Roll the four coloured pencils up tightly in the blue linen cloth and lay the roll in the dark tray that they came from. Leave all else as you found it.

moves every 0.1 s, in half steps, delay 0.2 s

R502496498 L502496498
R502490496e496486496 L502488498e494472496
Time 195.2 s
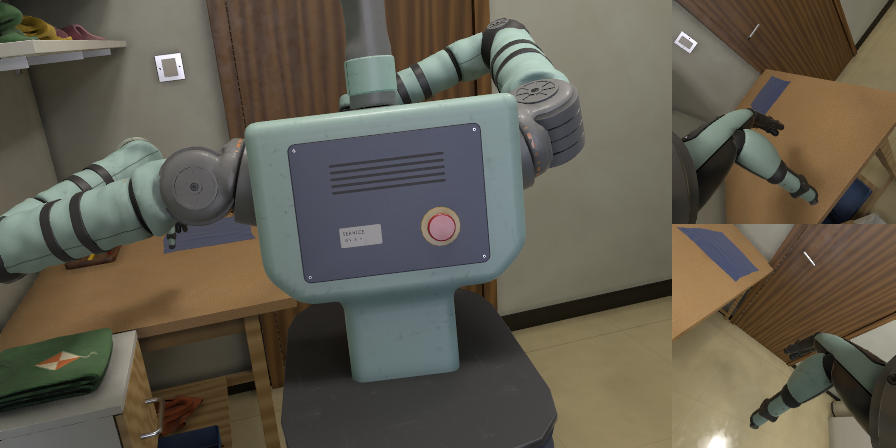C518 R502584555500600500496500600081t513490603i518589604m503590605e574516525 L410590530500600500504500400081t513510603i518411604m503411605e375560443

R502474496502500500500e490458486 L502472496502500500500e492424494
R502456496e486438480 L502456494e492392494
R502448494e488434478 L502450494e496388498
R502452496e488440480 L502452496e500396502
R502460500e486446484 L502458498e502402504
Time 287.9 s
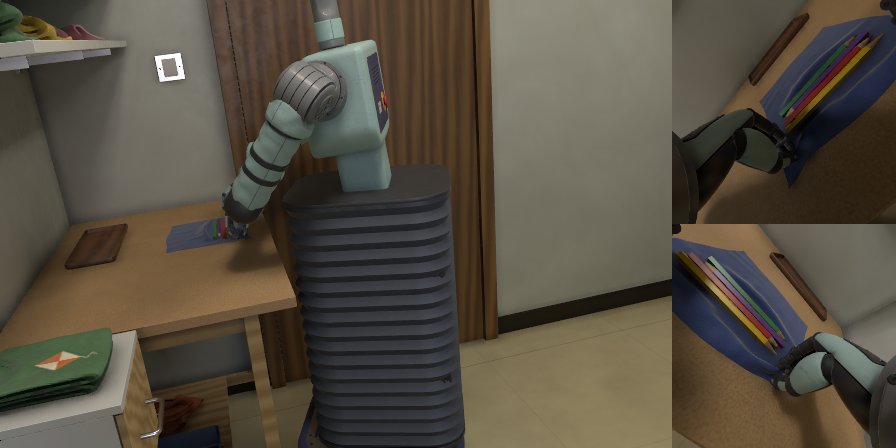C518 R407630690497600500402497480001t513534603i517548605m504548605e491567735 L418630640497600499598503520001t513467603i517453605m503453605e438589571

L500486498t500503500i500497500m500497500
L502490498t500503500m500498500
Lt500502500
Rt500497501
hold
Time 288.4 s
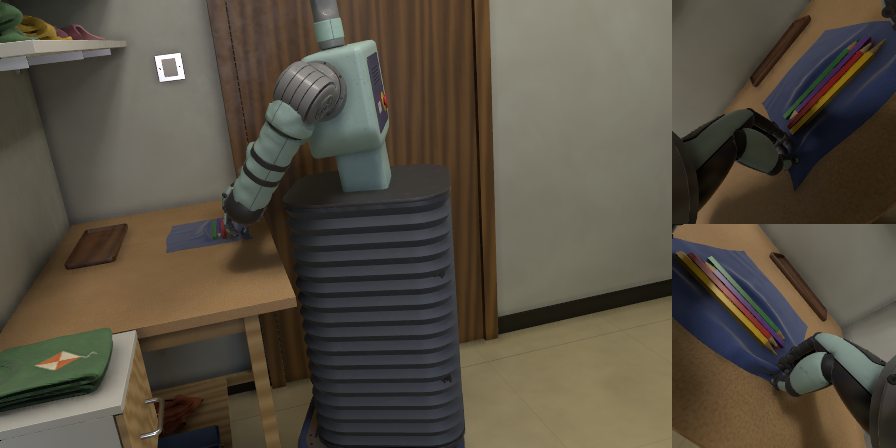C518 R407630690497600500402497480001t513534603i517548605m504547605e491567735 L418627640497600499598503520008t513471604i517450605m503450605e439589571

Lt500505500i500496500m500495500
L508496500500500504500t500507500i500494500m500493500
L512498500500500506500
L508504500
L504508500
L500508498
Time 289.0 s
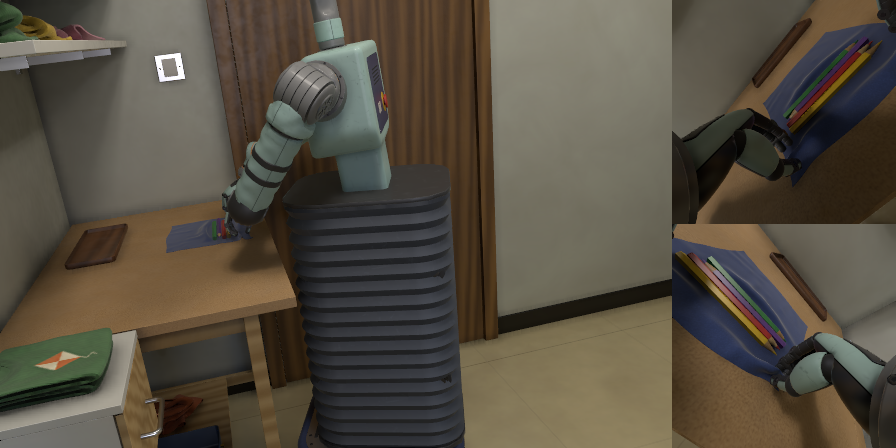C518 R407630690497600500402497480002t513534604i517548605m504548605e491567735 L420628640495600499598506520021t512478604i517444605m503443605e440590571

L500506498
hold
hold
L500502498500500502500t501494499i500504499m500502499
L498502498t502486497i500508498m500504499
L496502496498500504500t503477493i500514496m500507498
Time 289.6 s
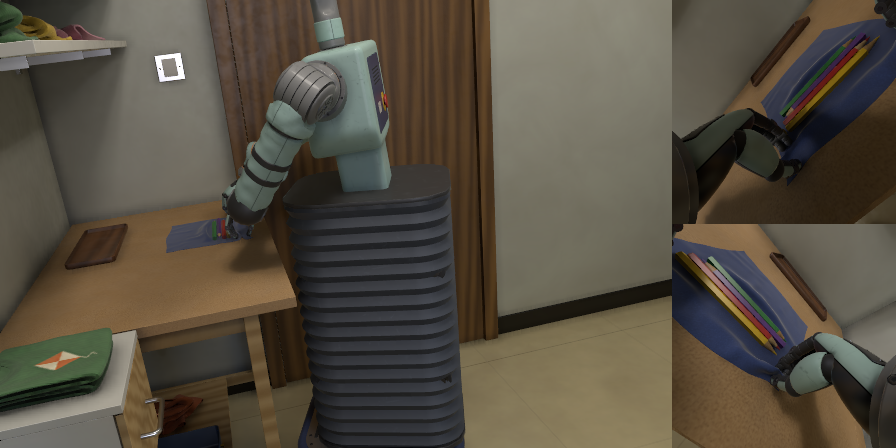C518 R407630690497600500402497480002t513534604i517548605m504548605e491567735 L420629641494600499598506520021t512478604i517445605m503444605e439590571

L494500496t502479492i500512496m500507498
L496498498500500502500t502481491i499513495m501508497
L498496498m501507498
L498498498500500502500i499512495
L498498496500500504500m500504499
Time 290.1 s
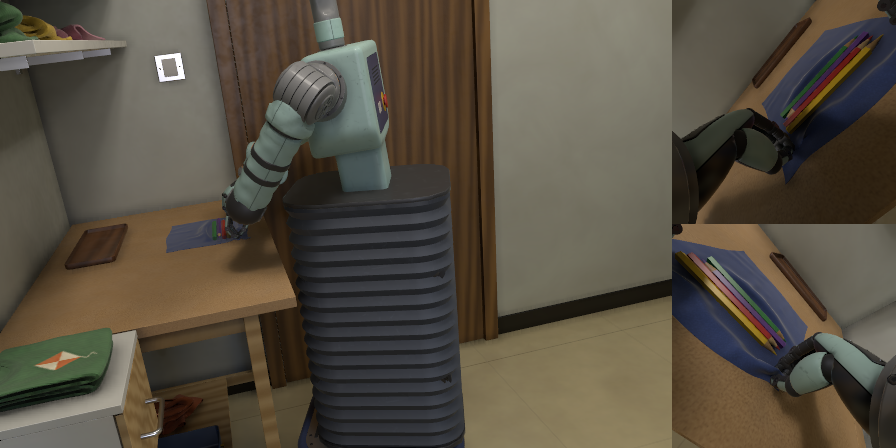C518 R407630690497600500402497480002t513534604i517548605m504548605e491567735 L418630640492600498598508520000t513458598i517454603m504453602e439589571

Lt503489495m500504499
Lt503492497i501511496m500503500
Lt503494498i501509497m500502500
Lt502496499i501508497
Lt502499501i500505499m500501501
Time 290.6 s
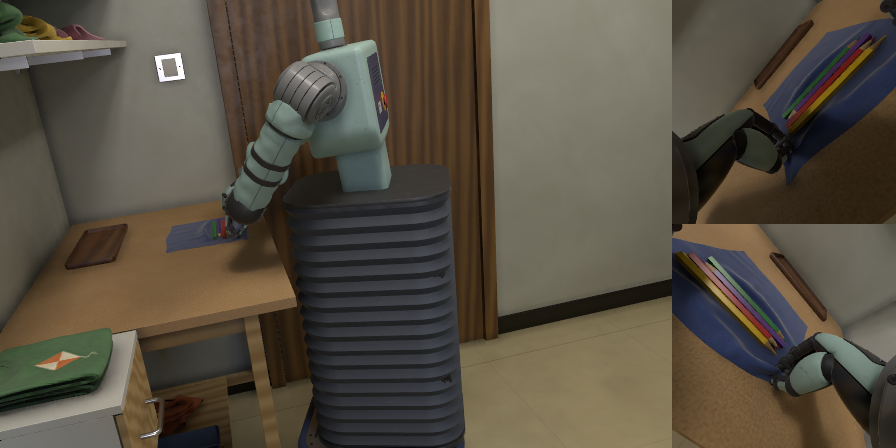C518 R407630690497600500402497480002t513534604i517548605m504548605e491567735 L418630640491600498598510520000t512458599i518455604m504455603e439589571

Lt501503502i499503499m500499501
Lt501504502i499502500
Lt501504502i499502500
Lt501504502i500501500m500499501
Lt501504502
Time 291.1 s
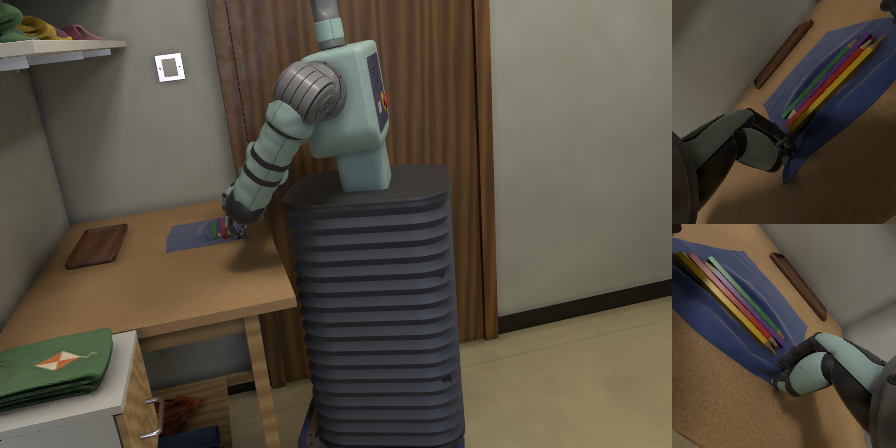C518 R407630690497600500402497480002t513534604i517548605m504548605e491567735 L418630640491600498598510520000t512463602i517454605m504453604e439589571

hold
Lt500503501i500499500
hold
L502496500500500498500t500503501
L502490498500500496500t500505501i500498500m500498500
L500484498502500494500t500507501i500496500m500496500e494496500
L502486498t500510501i500491501m500492501e494496500
L502490498500500496500t500505500i500496500m500496500
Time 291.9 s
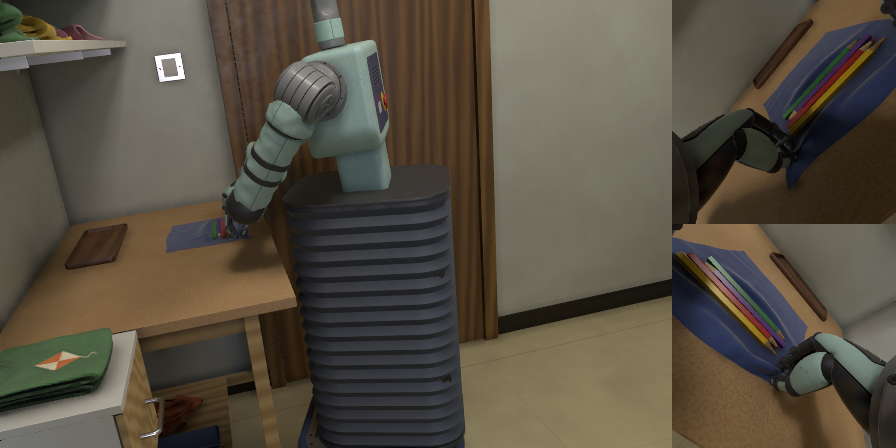C518 R407630690497600500402497480002t513534604i517548605m504548605e491567735 L418628640494600499598507520005t512469604i518452605m504451605e438589571

L500494498500500496500t500508500i500493500m500493500
L498498498t500507500i500494500m500494500
hold
hold
hold
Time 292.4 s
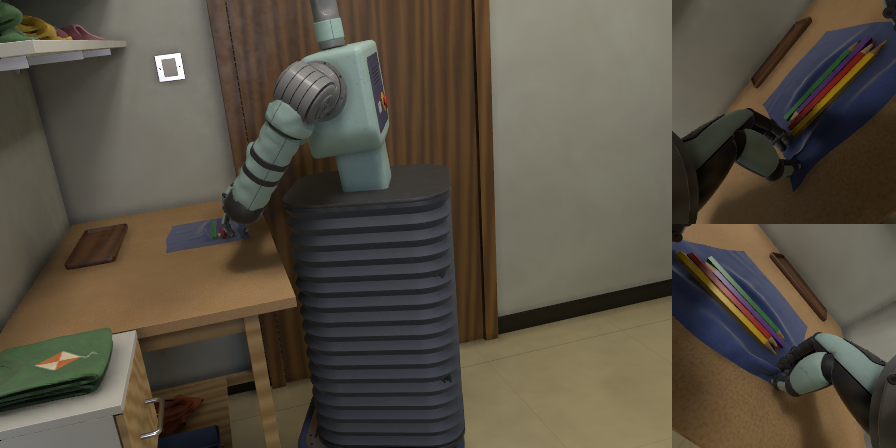C518 R407630690497600500402497480002t513534604i517548605m504548605e491567735 L418628640496600499598504520025t512480604i518442605m504442605e438589571

hold
L502502496
L500508496t500498500i500502500m500502500
L498506496t501495499i500503499m500502499
L496500496t500497500i500502500m500502500
L494498496t501496500i500502500m500501500
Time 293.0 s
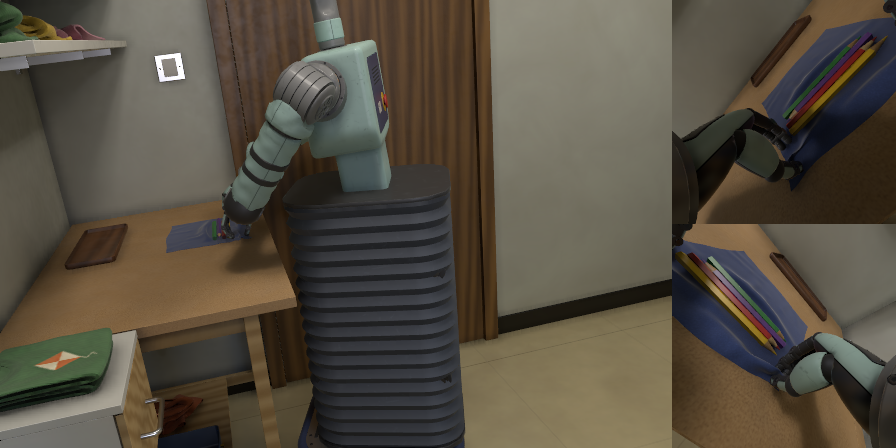C518 R407630690497600500402497480002t513534604i517548605m504548605e491567735 L417629640496600499598505520024t512479604i518443605m504442605e438589570

L492498498t501489497i500507498m500504499
L494498498t500499500i500501500m500501500
Lt499503501
L500500498
L502502498502500498500
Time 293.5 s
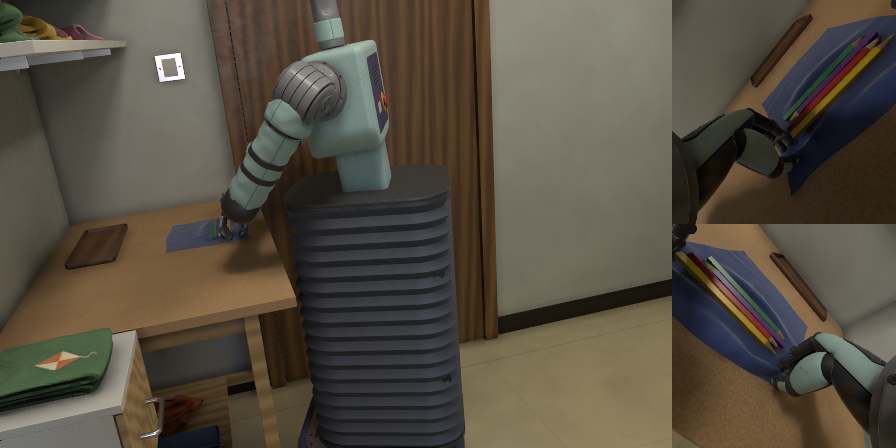C518 R407630690497600500402497480002t513534604i517548605m504548605e491567735 L416629639496600499598505520016t513474604i518446605m504445605e437588570

L502502498
Lt500502500
hold
Lt500503500
Lt500501500i500502500m500502500
Lt501495499i500503499m500502499
L504500498t502487496i500508497m500504498
L506500498t503477492i499514495m500507497
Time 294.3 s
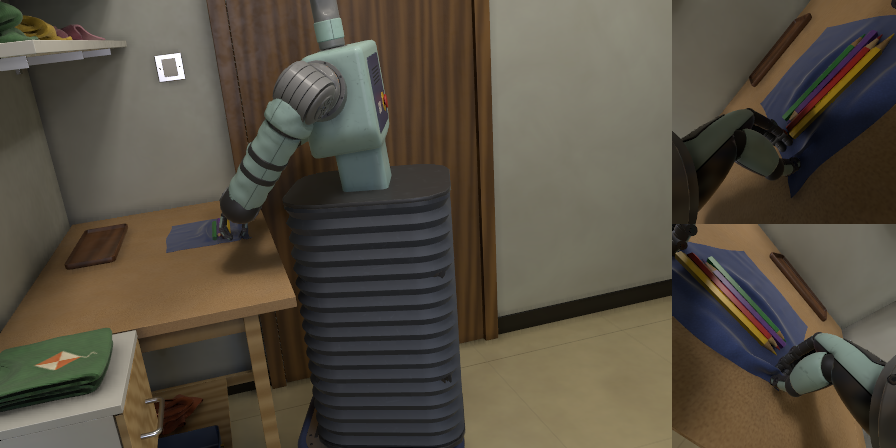C518 R407630690497600500402497480002t513534604i517548605m504548605e491567735 L416630639497600500598503520017t512475604i518446605m504445605e436588569

L506500498t503476489i499515494m500508497
L506498500500500502500t502483492m500507498
L506496500t502484492i500513495
Lm500503500
Lt502488495i500513495
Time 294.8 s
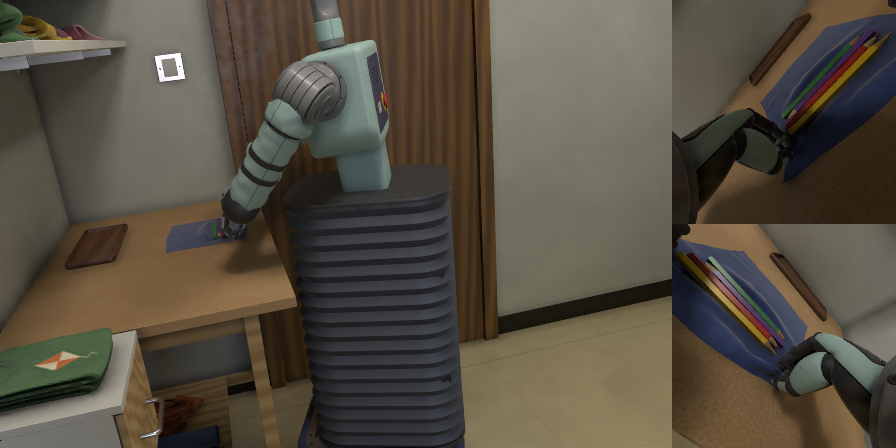C518 R407630690497600500402497480002t513534604i517548605m504548605e491567735 L417630640496600499598504520000t513460599i516452603m504454602e437589570

Lt502493497i500511496
Lt502497500i500508498m500501501
Lt501502502i500505499m500499501
L502496498t501504502i500503499m500499501
L502492498t500505503i500502500m500499501
L502488498t500506502i500500501m500499501
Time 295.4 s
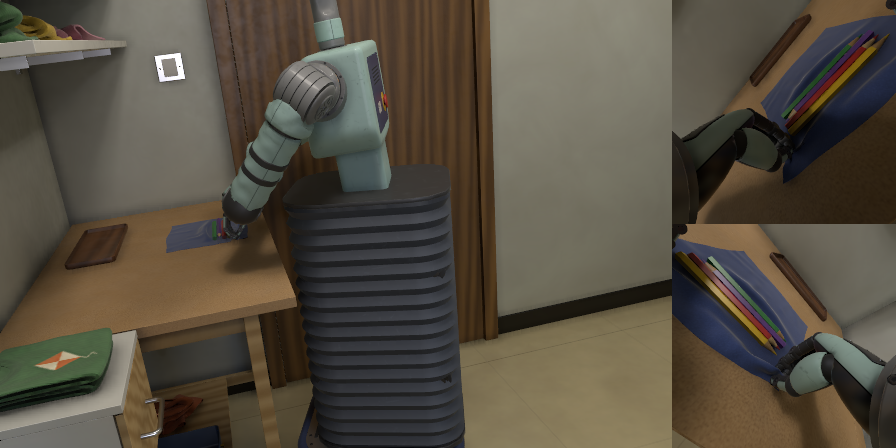C518 R407630690497600500402497480002t513534604i517548605m504548605e491567735 L417630640496600499598504520000t513458600i518453604m504454603e437589570

L500484498t500505502m500499501
Lt500509502i500496500m500496501
Lm500497501
hold
hold
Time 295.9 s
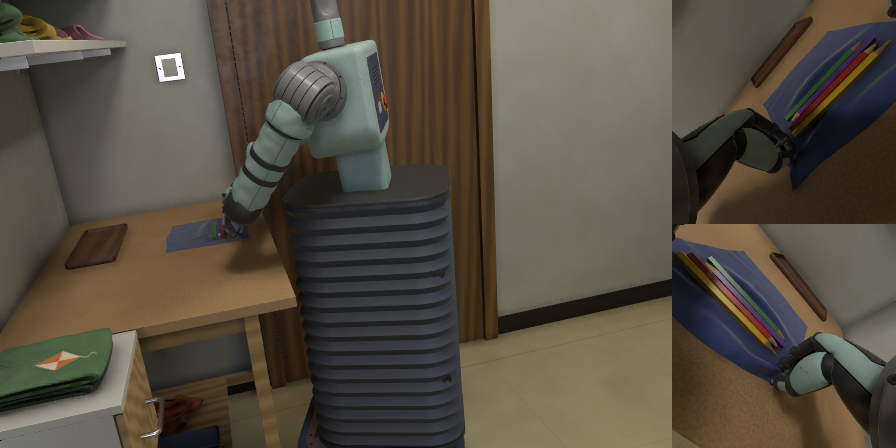C518 R407630690497600500402497480002t513534604i517548605m504548605e491567735 L417627640496600499598504520004t512468604i518452605m504451605e438589570

L500496498500500498500t500504501i500497501m500497500
L500494498500500494500e492494500
L500498498t500508500i500493500m500492500
L500502498
L500506498500500498500
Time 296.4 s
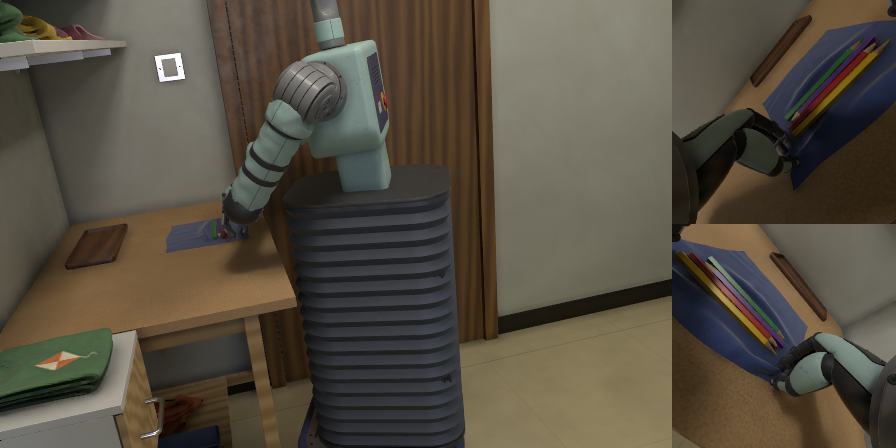C518 R407630690497600500402497480002t513534604i517548605m504548605e491567735 L417627639498600499598502520014t512474605i518447606m504448605e437588570

L502510498t501500500i499500500m500501500
L500506498i500501500m500502500
L498500498t500496500i500502500m500503500
L496498498t500494499
L496498496t501485496i500508498m500504498
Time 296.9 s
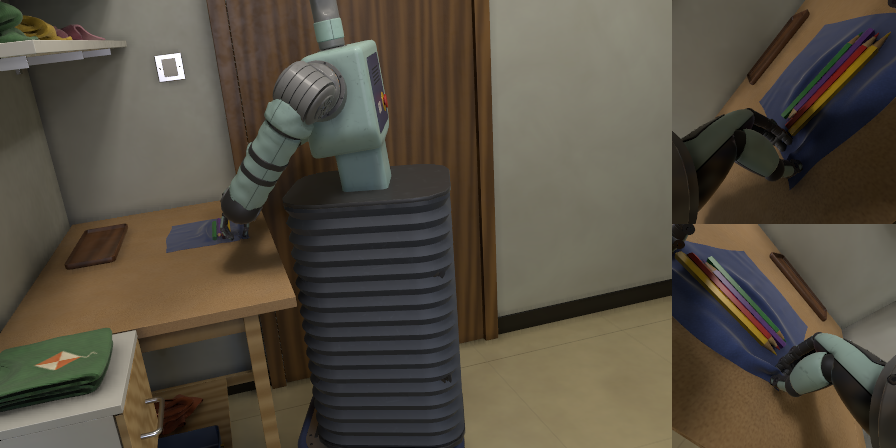C518 R407630690497600500402497480002t513534604i517548605m504548605e491567735 L416629639499600499598501520022t513478605i518443605m504444605e436588570

L496498496t503476491i499515495m500508497
Lt503475488i499517493m500509496
L500498498t502484493i500511496m500507498
Lt502489495i500509497m500503499
Lt501491497i500508498m500501501
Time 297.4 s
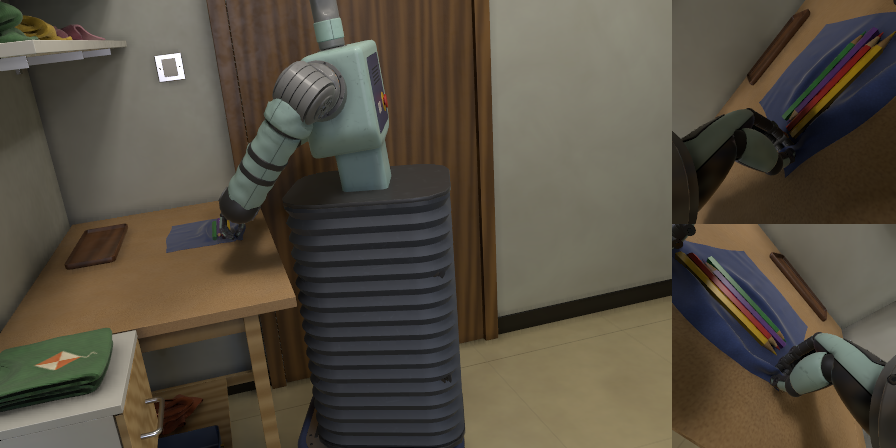C518 R407630690497600500402497480002t513534604i517548605m504548605e491567735 L415630639500600499598501520000t513462600i517452603m504453602e436588569

Lt500495499i499506499m500500501
Rt500501500i500499500m500499500 Li499507498m500501500
Rt501509497i500493498m500496499 Lt502485493i499514494m500505498
Rt502519491i499487494m500493496 Lt503480489i499517492m500507497
Rt503526486i499483491m500490495
hold
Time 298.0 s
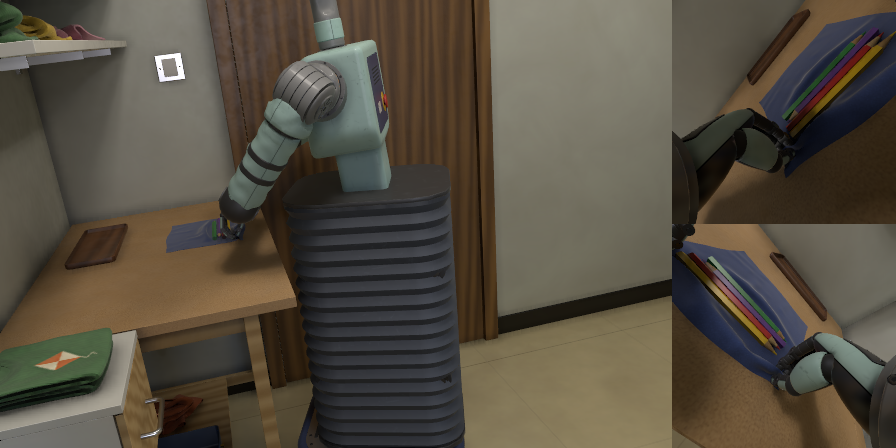C518 R407630690497600500402497480000t513536603i517546604m504546604e491567735 L415630639500600499598501520000t514462601i518452604m503455603e436588569

R502496498 L500496498t502480489m501506498
R502494498
Ri498483492 Li496517493
Lt502479488m500506497
Li497518492
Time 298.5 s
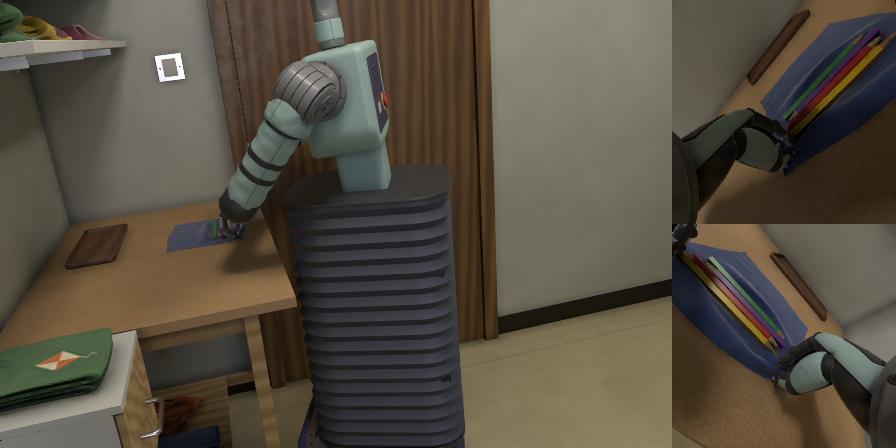C518 R408629690497600500402497480000t514537603i519547604m503543603e491567735 L415629639500600499598501520000t514461602i519452604m504456603e436588569

Li501519491
Ri497482492
Rt503525486 L502498498
hold
R502496496i497482491m501493497
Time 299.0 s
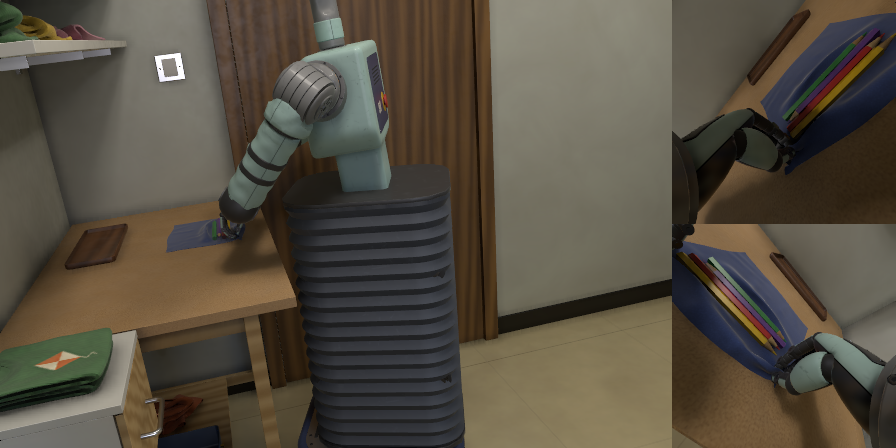C518 R408629690497600500402497480000t514537603i519546605m503543603e491567735 L415629639500600499598501520000t514461602i517452605m503457603e436588569

hold
hold
hold
R500492498 L502492498
R500486498 L502486498
R502480498 L502480498
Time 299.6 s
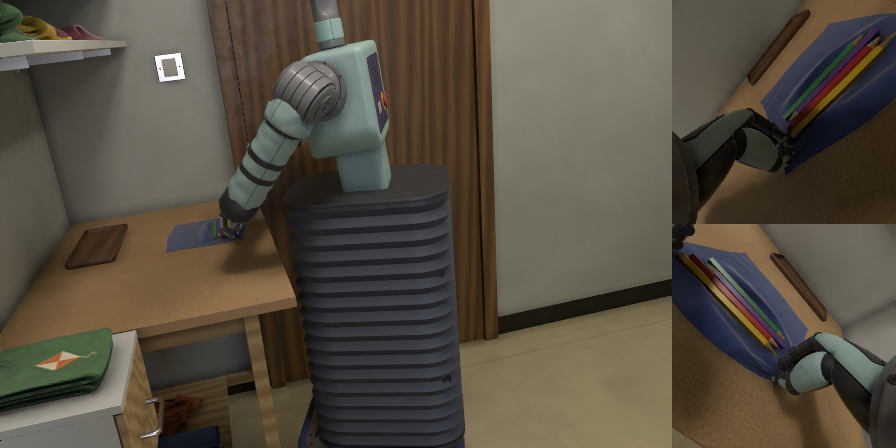C518 R408629690497600500402497480000t514537603i518546605m504542604e491567735 L415629639500600499598501520000t514461602i517452605m503457603e436588569

R502478498 L502476498
R502484498 L500484498
hold
hold
L502496498
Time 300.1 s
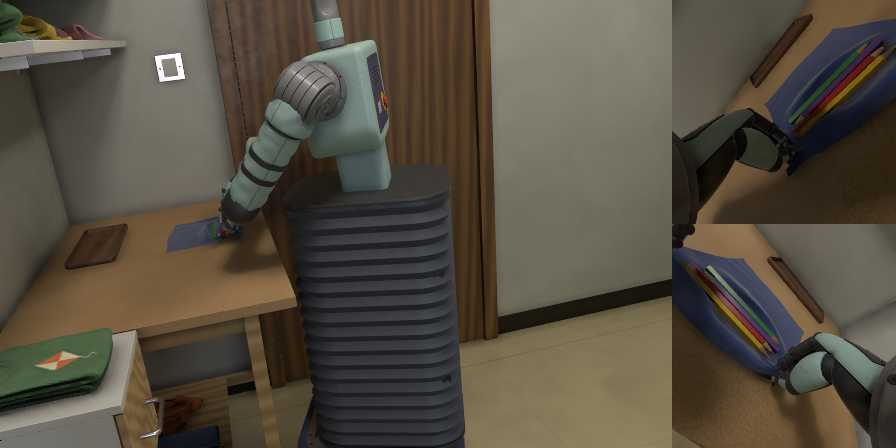C518 R408626690497600500402497480000t514537603i518546605m504543604e491565736 L415625639500600499598500520000t514461602i517452605m503457603e437588569

hold
hold
R488482496502500490500 L492488496502500492500e486490498
R474470493504500480500 L480478494504500486500
R464472491504500478500 L472478491504500482500
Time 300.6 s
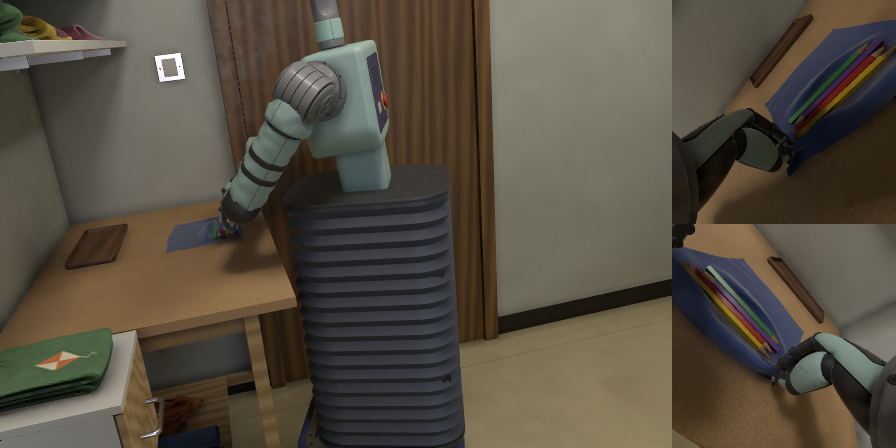C518 R407624690500600500402500480000t514537603i518546605m504543604e488564736 L415624639502600500598498520000t514461602i517452605m503457603e436588569

R462476489504500482500 L470482491504500482500
R460482489504500482500 L470486491504500482500
R460490489504500480500 L468492491504500482500
R460498487504500480500 L466500491504500480500
R462504489504500480500 L468502491504500480500
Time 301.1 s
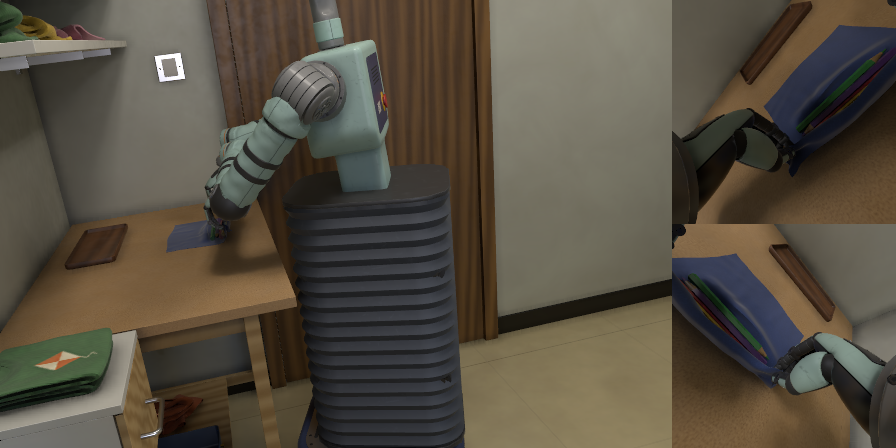C518 R397620688519598504404519480000t514537603i518546605m504543604e471561732 L406621637519598504596480520000t514461601i517452605m503457603e430584567

R476502494504500488500 L482500492504500488500
R492498496502498496500 L496498496502500496500
hold
hold
hold
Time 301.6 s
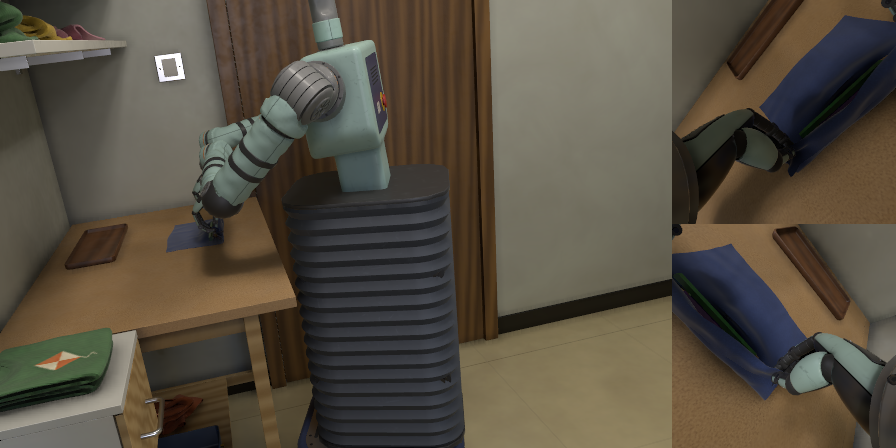C518 R391621686529596506407530480000t514537603i518546605m504543604e463561727 L402622637529596506594470519000t514461601i517452605m503457603e428582566

hold
L500498496
hold
L502498496
hold
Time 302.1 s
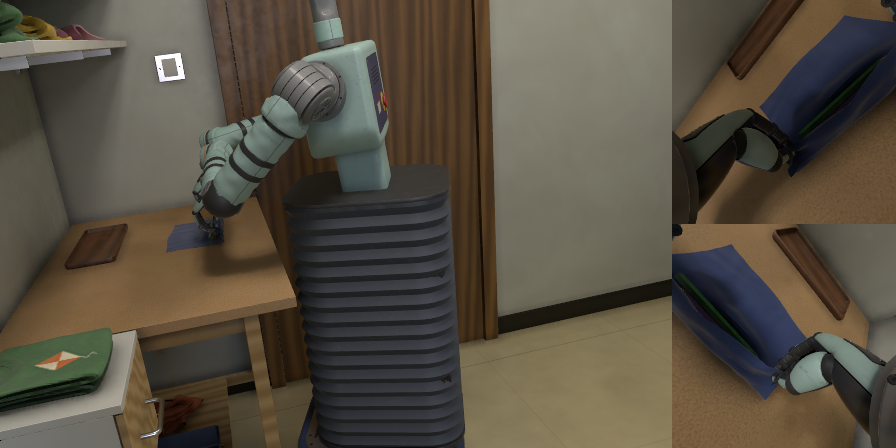C518 R391621686529596506406529480000t514537603i518546605m504543604e463561727 L402622636529596506594471519000t514461601i517452605m503457603e428582565

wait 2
R488504496502500492500 L488502496502500492500
R474510491504500486500 L476508494502500484500
R470514489504500484500 L472512491502500482500
R472516491504500484500 L474514491504498484500
R478518494504500484500 L476514494504500486500
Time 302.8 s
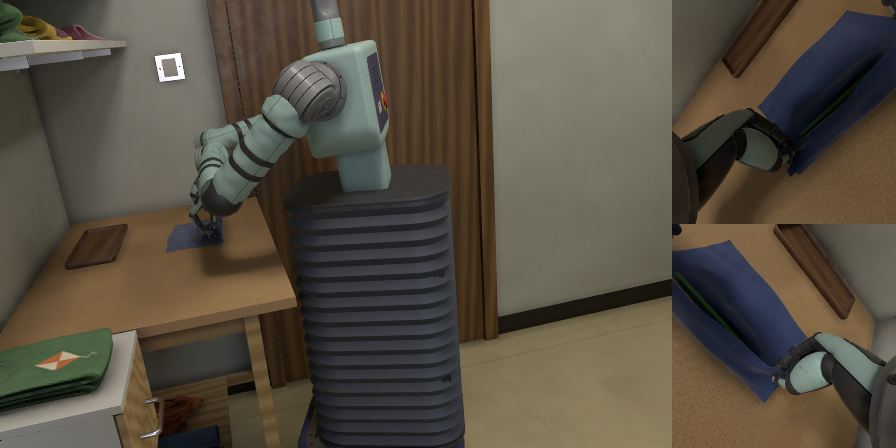C518 R388623686535593508409536481000t514537603i518546605m504543604e456561722 L399623636536593507591463519000t514461601i517452605m503457603e427581565

R484518494502500486500 L482516494504500486500
R490508496502500492500 L492508496
R498500498
hold
hold
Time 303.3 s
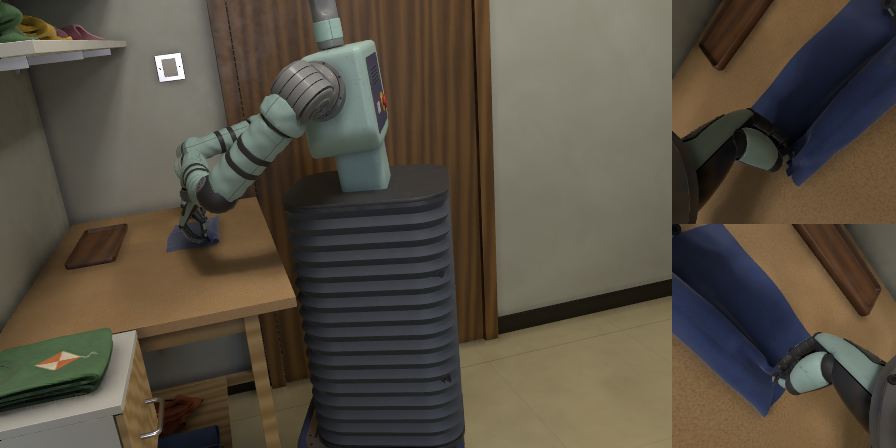C518 R383627685546588510414547482000t514537603i518546605m504543604e449562714 L394627635546588510586453518000t514461601i517452605m503457603e426579566

hold
hold
hold
hold
hold
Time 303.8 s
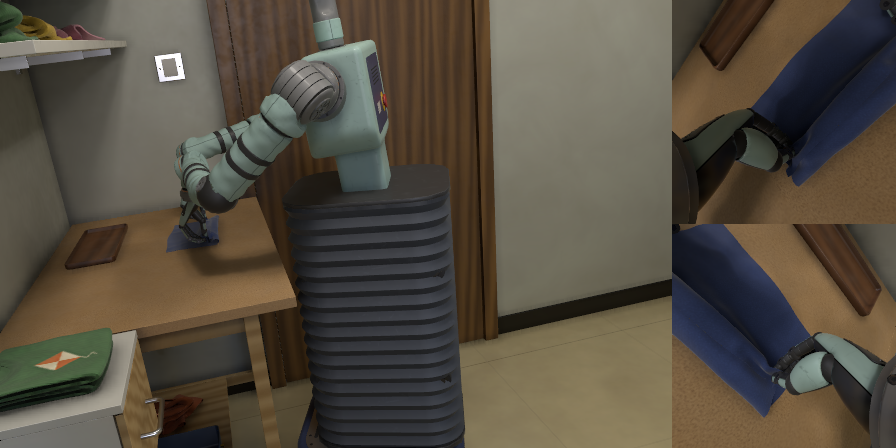C518 R383627685546588510414547482000t514537603i518546605m504543604e449562714 L394627635546588510586453518000t514461601i517452605m503457603e426579566

Rt502522488i498484492m499495497 L502498498t502482491i500516493m500504498
Rt500508496i499495497m499503499 Lt501496498i500506497m500497500
Rt499490501i499507500m499512501 Lt499512502i500495500m500489502
Rt499484502i499511501m500513502 Lt498518503i499490500m500487502
Rt499481502i499511501m500513502 Lt499520503i500490501m500489502
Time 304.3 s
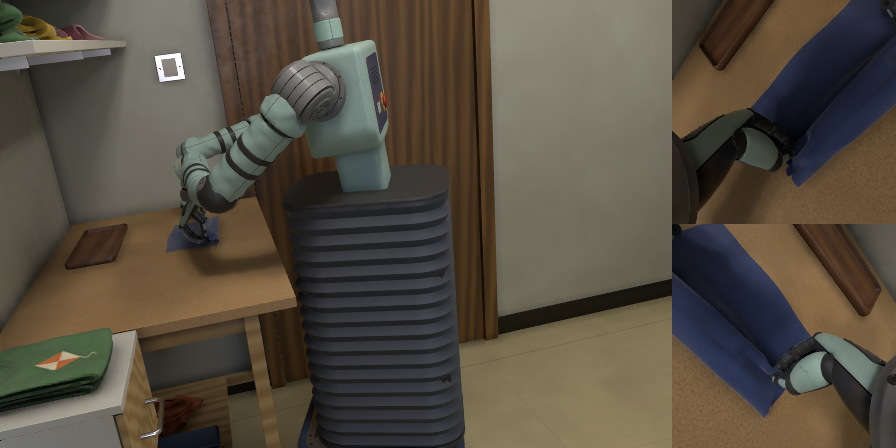C518 R383627685546588510414547482000t514537603i518547605m503545603e449562714 L394628635546588510586453518000t514461602i518452605m503455603e426579566

Rt500489501i500506501m500506501 Lt499511501i500494500
Rt500496500i500502500 Lt500503500i500498500m500498500
hold
R502490498t500497500i500504500m500504500 L502490498t500504500i500496500m500496499
R502480498t500495500i500506500m500505500 L502480496t500506500i500494500m500494500
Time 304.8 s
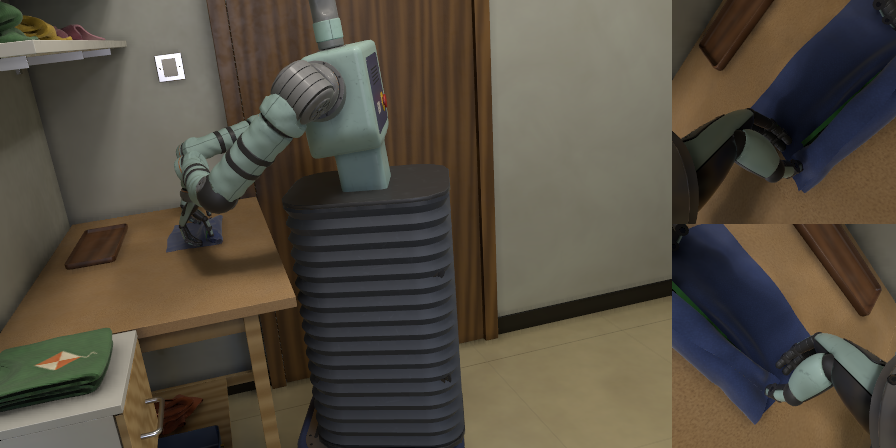C518 R383627685546588510414547482025t513520604i518558606m503558606e449562714 L394628635546588510586453518025t513480604i518442605m503442605e426579566

R502468498t500496500i500504500 L502468496t500505500m500495500
R502458498t500494500i500505500m500505500 L502458498t500506500i500495500m500494500
R494464498498500508500 L494464498498500506500m500496500
R482482496496500520500 L480480496496500520500
R476494494495500528500 L472494493493500528500i500499500
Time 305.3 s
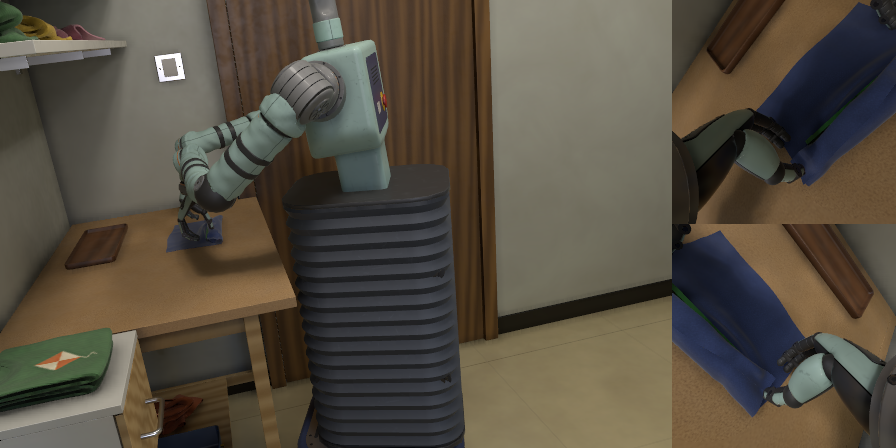C518 R383621685545589510413546482038t513514604i518564606m503565606e449559717 L394621635545589510587454518038t513486604i518435605m503435605e424578566

R474498493493500532500 L470500493493500530500
R474498493493500532500 L472500493493500532500
R474500493493500532500 L472500493493500532500
R474502493493500532500 L470500493493500532500
R474502493493500532500 L470500495495500532500
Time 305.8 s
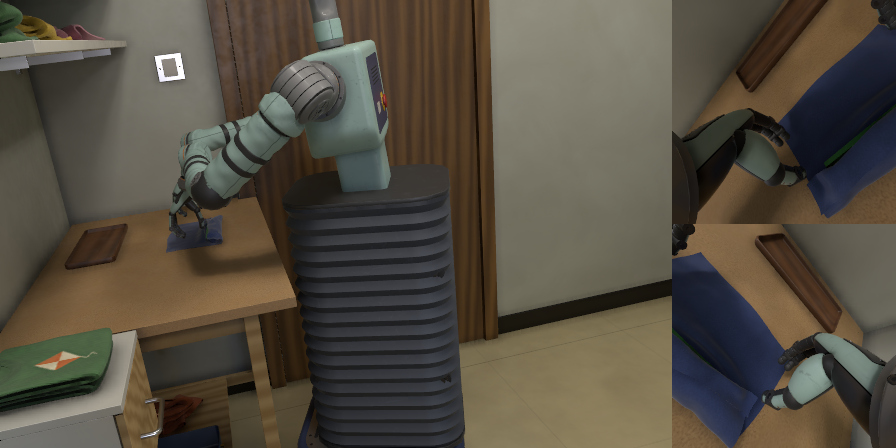C518 R375620683520598505404521480041t513512604i518566606m503566606e454563719 L385620633520598504596479520042t513488604i518434605m503433605e423577565

R480500496495500526500 L478500496497500526500
hold
hold
hold
hold
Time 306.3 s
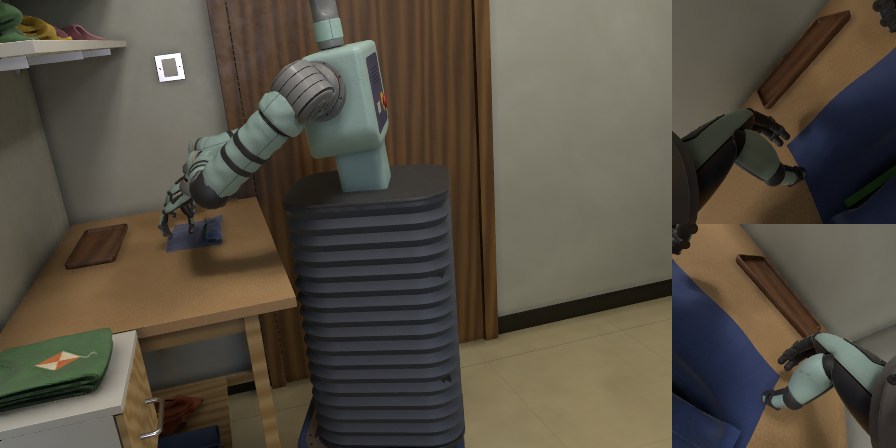C518 R369621683500600501402500479042t513512604i518566606m503566606e457567719 L379621633500600500598500521042t513488604i518434605m503433605e423576565

R502522502498502502500t500501500i500499500m500499500 L490522498498500502500t500499500e494492506
R502544504498502504500 L482544498498502504500t500495500i500503500m500501500e496492510
R500540502 L488540498t500499500i500501500e500498508
R502524498 L498524498t500496500i500503500m500502500
R504510496 L502510496t500501500i500499500m500501500
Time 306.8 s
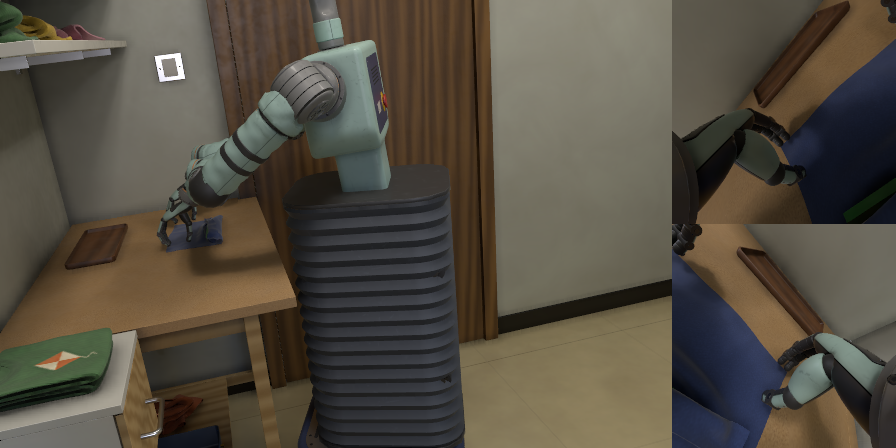C518 R369628684499600500402498480040t513513604i518565606m503565606e458570718 L376628632499600499598501520038t513486604i518435605m503434605e422575566

Rt500501500 Li500499500
Rm501500500 Li500499500
R500502498
Lt499502500
Rt501500501
Lt499503500
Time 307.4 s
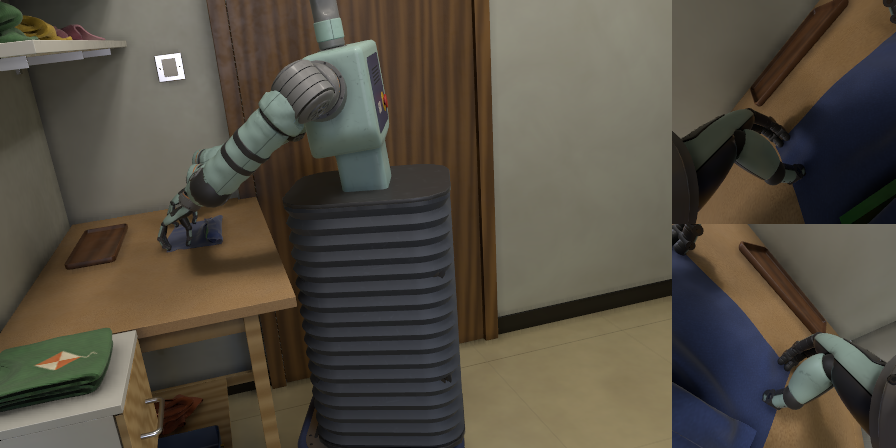C518 R369629683498600500402498480039t512513605i518565606m504565605e458571717 L376630632499600500598501520038t513485604i518435605m503435605e422575566

Rt502500500 Lt499503501
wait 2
R502500498t501502500i500498500m500498500 Lt499500500i500502500m500502500
Rt501506499i500496499 L504500498t500495500i500503500
R504500498t501513498i500491498m500496499 Lt500487498i500508499m500504499
R506500498t502523495i500486497m500492498 L506500498t501477494i499514497m500507498
Rt503527491i499483495m500489497 Lt502472490i499518495m500510497
R504498498t502521492i499486496m500490498 L506498500t502481493m500509498
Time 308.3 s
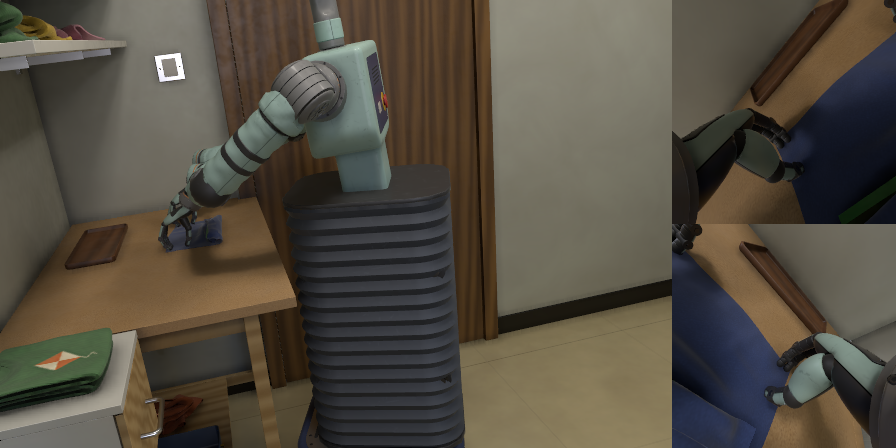C518 R369630683498600500402498480021t513525603i518556604m504561604e459571717 L377630632499600499598501520020t513474603i518444604m503440604e422576566

R506496498t501510497i500492498m500493499 Lt501494499i500505499m500506500
R506494500t500501501i500496500m500497500 L506496498t499518507i501490504m500497503
R506496500t499498502i500498501m500499501 L506496498
Rt499496503i500500501 L504498498t499515504
Rt499495503i500501501m500500502 Lt499507501m500497501
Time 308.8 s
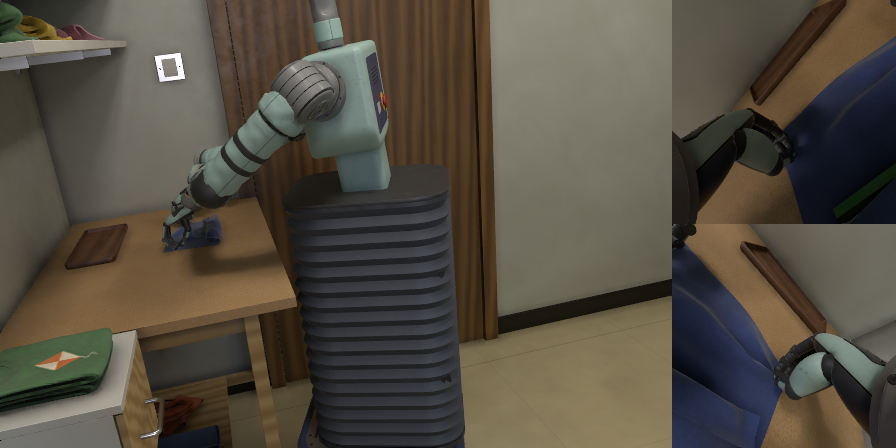C518 R370630684498600500402498480000t514538600i517547603m504551603e460571718 L378630633499600499598502520013t513472603i518446605m503445605e423576566

Rt500495502 Lt499506501
Rt500496502i500501501 Lt499506501i500497501
L502498498t499506501m500498501
L502498498t499506501i500497500
Rm500499500
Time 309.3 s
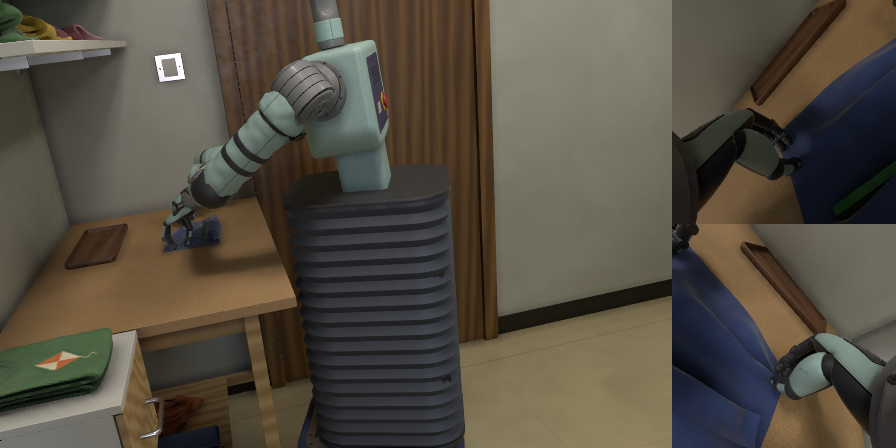C518 R370630684498600500402498480005t513532603i517548604m504550604e460571718 L378630633499600500598502520022t513477604i518443606m503443605e423576566

Rt500499500 Lt500504501m501498500
Ri500499500 Li500501500
Ri500500501 L502498498
Rt500498501 L500492498t500503500m500501500
Rm500501501 L498486498t500506500i500498500m499499500
L494486496t500503500i500497500m499498500
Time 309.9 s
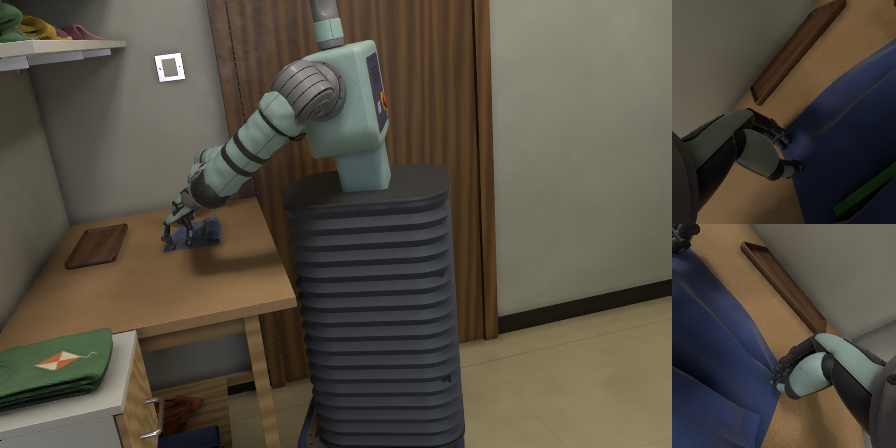C518 R370630684498600500402498480004t513532603i517548605m504549604e460571718 L378629633499600499598501520026t512480605i518442605m504441606e423576566

Rm499500500 L488492496t500500499
L488498496t500501500i500496500m500496500
L492502496
L496506498t500501500
L500510498
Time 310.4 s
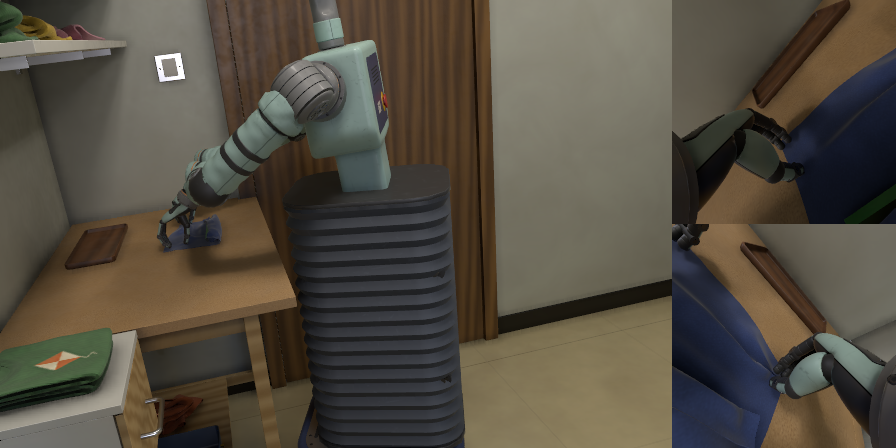C518 R370630684498600500402498480005t513531604i517548605m503550605e460571718 L375628632499600499598501520033t512484605i518438605m503438606e422575566

L502506498
hold
hold
hold
L502502498t501497500i500502500m500501500
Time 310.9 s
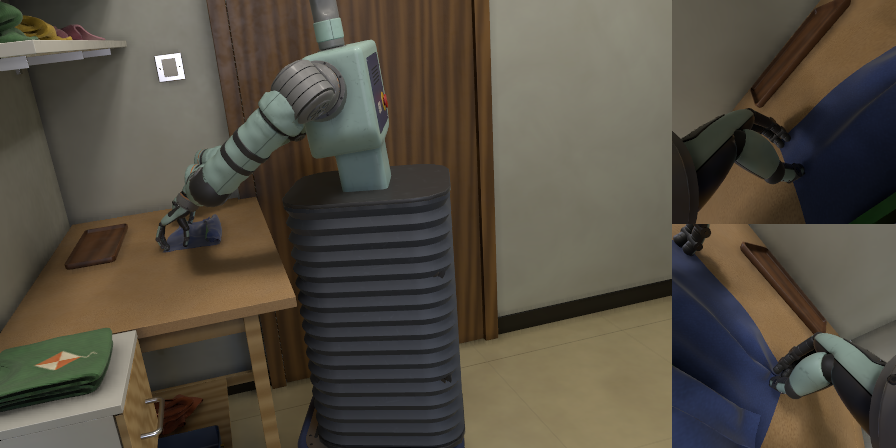C518 R370630684498600500402498480005t513531604i517548605m503550605e460571718 L375630632499600500598501520035t512484604i518437605m503437605e422575566

L504502498t501493499i500505499m500503499
Lt501492499
L504502498i500504499
Lt501494499m500502500
L502500498i500502500
L502500498
L504500498t500496500i500502500m500502500
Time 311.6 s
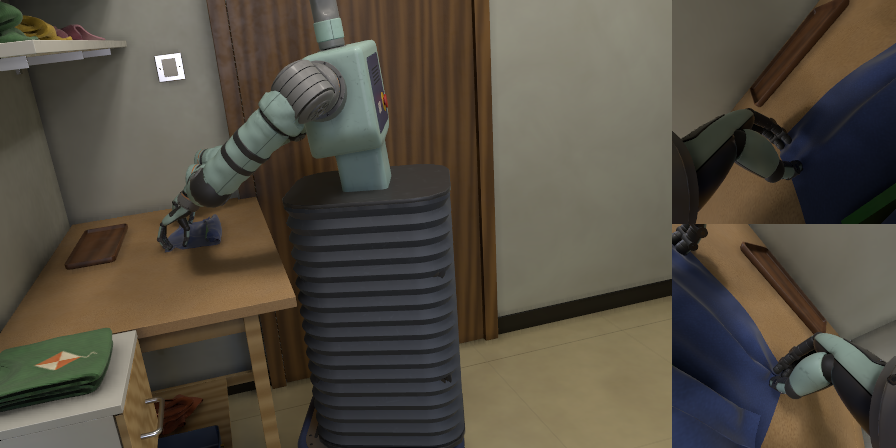C518 R370630684498600500402498480005t513531604i517548605m503550605e460571718 L376630632499600500598501520025t513478604i518442604m503440605e422576566

hold
L504500498t500497500m500502500
Lt500497500i500502500m500502500
L502500498m500502500
Lt500497499i500502500m500502500
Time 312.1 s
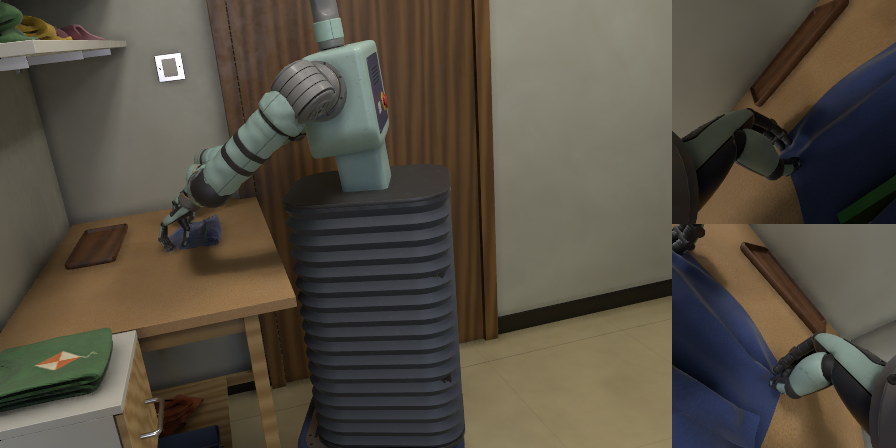C518 R370630684498600500402498480005t513531604i517548605m503550605e460571718 L376630632499600500598501520019t513475604i518444604m503442605e423576566

Lt500496499i500502500m500502500
hold
hold
Li500501500m500501500
hold
